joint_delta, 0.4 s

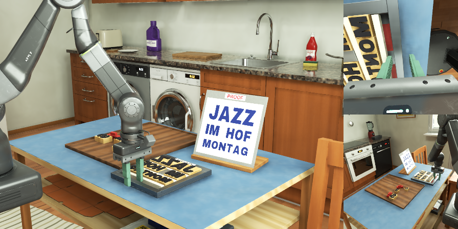R joints 37 46 101 0 34 53, 368 -310 27, 0 0 -100, -100 0 0, 37. Torso joints 462. Base. Camera -381 -1232 530, 68 69 -25, 71 -71 -1

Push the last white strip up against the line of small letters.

R496503492500505505500 B500500500
